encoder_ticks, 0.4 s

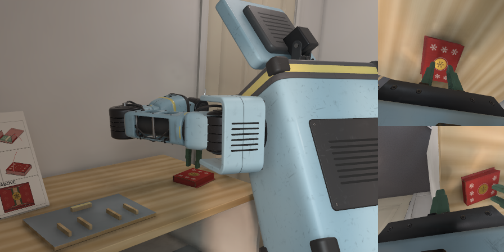R joints 116 14 -83 78 -84 87 -151, 540 1 63, -14 20 -97, -56 79 24, 0. L joints 117 39 -84 108 87 -94 14, 492 162 65, 1 0 -100, 82 58 1, 29. Torso joints 341. Base. Camera -724 651 450, 92 -35 -18, -35 -94 4
3372,2203,1101,2932,1092,3043,326,0,3379,2490,1090,3278,3039,979,2211,29,341,0,0,2048

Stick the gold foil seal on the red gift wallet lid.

3372,2203,1101,2932,1091,3042,325,0,3434,2566,1150,3366,3125,909,2230,69,341,0,0,2048
